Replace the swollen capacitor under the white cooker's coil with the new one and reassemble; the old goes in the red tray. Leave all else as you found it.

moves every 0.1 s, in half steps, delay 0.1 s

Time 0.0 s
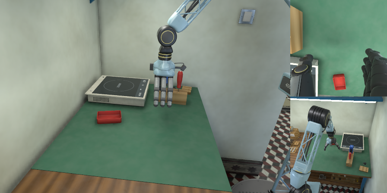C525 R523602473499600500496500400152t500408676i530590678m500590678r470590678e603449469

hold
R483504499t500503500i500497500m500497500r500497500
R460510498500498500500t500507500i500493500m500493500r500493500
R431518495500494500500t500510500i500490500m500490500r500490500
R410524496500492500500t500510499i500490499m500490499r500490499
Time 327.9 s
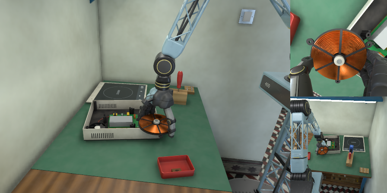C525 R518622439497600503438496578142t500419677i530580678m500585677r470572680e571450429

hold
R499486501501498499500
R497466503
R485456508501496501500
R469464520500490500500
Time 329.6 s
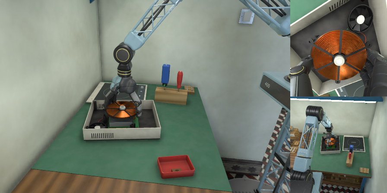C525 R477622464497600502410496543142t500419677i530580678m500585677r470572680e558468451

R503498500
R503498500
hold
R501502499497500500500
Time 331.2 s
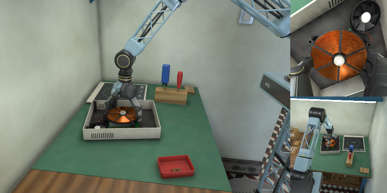C525 R478627464497600499410498543142t500419677i530580678m500584677r470572680e557471454

R500502500
R500502500
hold
hold
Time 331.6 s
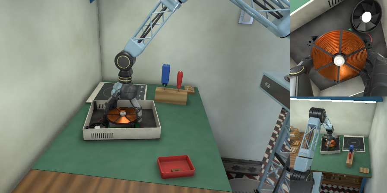C525 R478628464496600499410497543143t500419677i530580678m500584677r470572680e556471454

hold
R500502500t500523504i500485503m500482504r500494501
Rt500508502i500495502m500494502r500498501
Rt500499500i500501500m500501500r500501500
hold
Rr500501500
Rt500500501i500500501m500500501
Rt500498501i500503501m500502501r500503501
Rt500495501i500505501m500506501r500508501
Rt500494501i500507500m500504501r500514499
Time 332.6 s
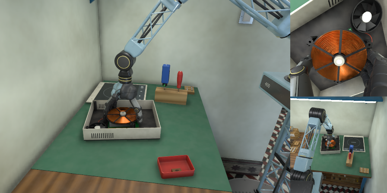C525 R478628464497600499410498543152t500413677i530586679m500590677r470578681e556472454

Rt500494499m500501500r500512498
hold
Rr500503499
Rr500502499
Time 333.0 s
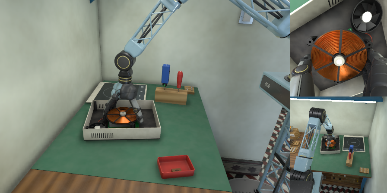C525 R478628464497600499410498543152t500408676i530591678m500591678r470590678e556472454

hold
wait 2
R503494500
R503472500
R500448500
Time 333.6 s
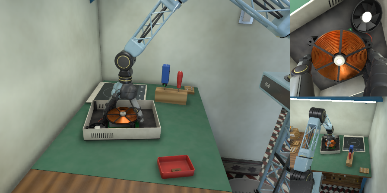C525 R478624464497600499410498543152t500408676i530591678m500591678r470590678e557470454

R499432501503498500500
R497430503504498499500
R496440501504500499500
R499458501503500500500
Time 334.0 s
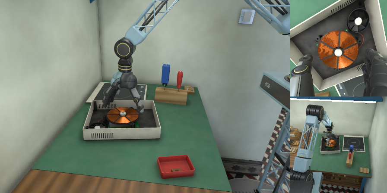C525 R478611464497600501410496542152t500408676i530591678m500591678r470590678e563462451

R500480500
hold
hold
hold
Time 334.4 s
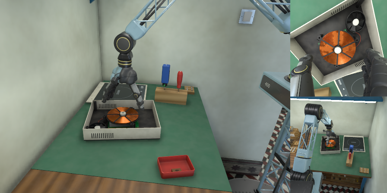C525 R478609464496600501409496542152t500408676i530591678m500591678r470590678e564460451

hold
Ri500506497r500506498
Ri500516492r500517492
Ri500523487r500517491
Ri500521487r500524484
Ri500518488r500520486
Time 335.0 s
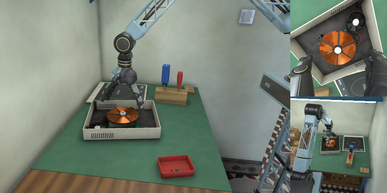C525 R478609464496600501409496542152t500407676i530608669m500591678r470606671e564460451

Ri500513490r500515488
Rr500507494
hold
R500498506t500502500m500497500
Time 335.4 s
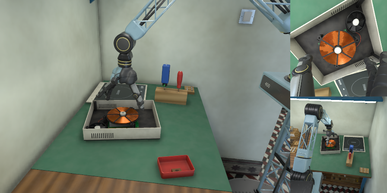C525 R478609464496600501409496542152t500407676i530623658m500591678r470624658e564460451

R503488527501498499500t500505500i500501499m500494500
R507476556t500508500m500491500
R511464584501496501500t500510500m500490500
R513458601501494501500t500511500m500490500
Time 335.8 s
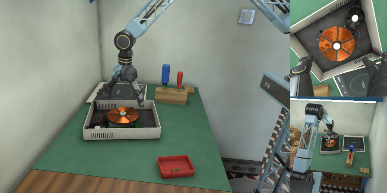C525 R479604476496600503409496541143t500415676i530625657m500581678r470624657e567458456

R514454608501494499500t500509500m500490500
R514452611501494499500t500507499m500489500
R515454613503494500500t500506499m500489500
R515454613501494501500t500506499m500489500
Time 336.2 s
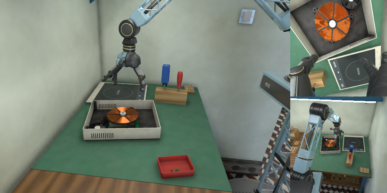C525 R482595497496600503407496536122t500424676i530625657m500570678r470624657e573455467

R514454611500494500500t500507500m500489500
R514452614503496500500t500508500m500488500
R515452613503496500500t500509500m500488500
R514452611503494500500t500509500m500488500e524506554
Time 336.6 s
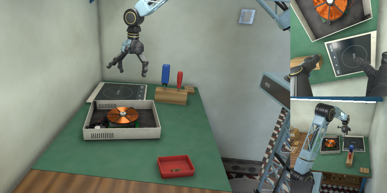C525 R485585521496600504406495533101t500432676i530625657m500556678r470624657e578455477

R515456613503494500500t500509500m500489494e521512554
R520458611503494500500t500509500m500489489
R533468608503494500500t500510500m500489485
R550480603501492501500t500510500m500490488
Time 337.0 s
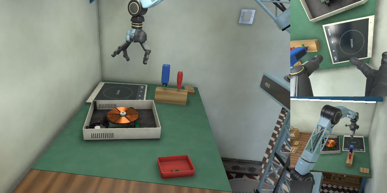C525 R490574549496600506404494527072t500443676i530625657m500539667r470624657e583458489

R572506589501492501500t500509498m500490492
R590528567503494500500t500510493m500490497
R600544542503494500500t500511488m500490499
R605554527503494500500t500511485m500490500
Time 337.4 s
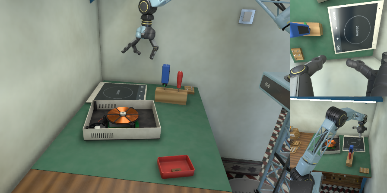C525 R509579564495600507403493522047t500456670i530625657m500527660r470624657e593455496

R607560520503494500500t500510488m500495500
R604560517501494501500t500509493m500495500
R604560517500494500500t500508497
R604560520501494499500t500507500m500497500
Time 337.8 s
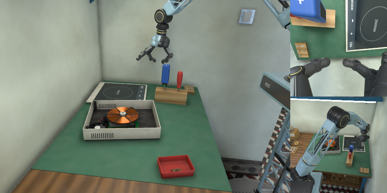C525 R529591568493599508402492517030t500467658i530625657m500520660r470624657e602452501

R602562518501494499500t500506501
R604560517501494501500t500506501
R605560518501494501500t500505500
R605560518501494501500t500505500
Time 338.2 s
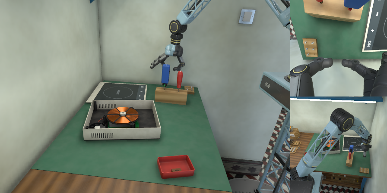C525 R552605572493599509401492513021t500474658i530625657m500518660r470624657e612452508

R602562518501494499500t500505499
R602560518501494499500t500502499i500499501m500496499r500499501
R593554516500494500500t500501500i500500501m500500501r500501500
R583546514501496501500t500501499m500499499
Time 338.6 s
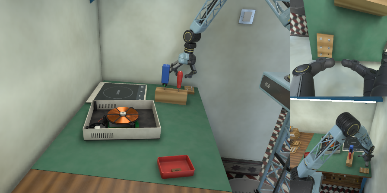C525 R574618576492599509401492508015t500478658i530624657m500517660r470624657e621455516

R560536510t500502500m500502500
R539524505500498500500
R520510504i500501499
R507502502i500502498r500502498
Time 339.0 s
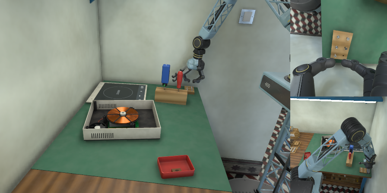C525 R586625578491599509401491506015t500480658i530623659m500518660r470623659e627458521

hold
hold
R500516500m500499500
R500530500
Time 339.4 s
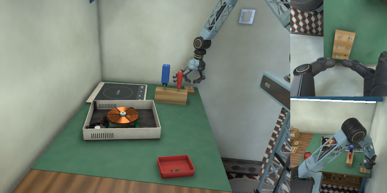C525 R586625578491599510401491506015t500480658i530623659m500518660r470623659e626459522

R499532499
R499522499
R500510500
R500504500
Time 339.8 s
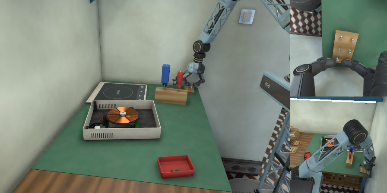C525 R586631578492599510401491506014t500480658i530623659m500517660r470623659e625462524

hold
hold
Rt500501500i500502498m500499500r500502498
Rt500505500m500496500
hold
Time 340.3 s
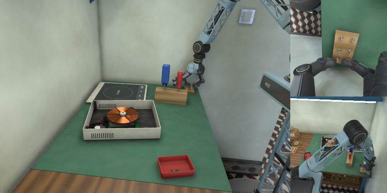C525 R586631578492599510401491506012t500481658i530622659m500516660r470622659e625462524

Rm500496500
Rt500504500m500496500
Rm500496500
Rt500504500m500496500
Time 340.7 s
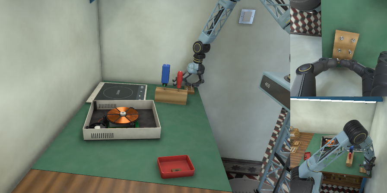C525 R586631578492599510401491506002t500486658i530622659m500511660r470622660e625462524

Rt500504500m500495500
Rt500504500
Rt500500499m500499499
Rt500502498i500500499m500496497r500501499
